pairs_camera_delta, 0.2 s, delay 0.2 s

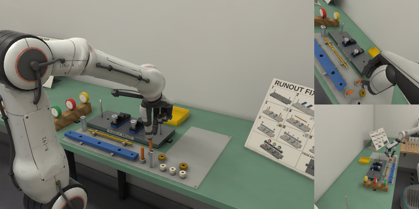R -24 105 1125, -1 91 42, 17 -41 89, 17, tips 21 48 176, 34 85 178, 9 86 178, -14 57 94, -30 55 85. Base. Camera 651, 0 -91 -42

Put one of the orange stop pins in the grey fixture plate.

position x=-1 y=+24 z=+11 grip=+1 thumb thumb_x=+0 thumb_y=+0 thumb_z=+0 index index_x=+0 index_y=+0 index_z=+0 middle middle_x=+0 middle_y=+0 middle_z=+0 ring ring_x=+0 ring_y=+0 ring_z=+0 little little_x=+1 little_y=+0 little_z=-1 | base forward=+0 left=+0 turn_left=+0.0
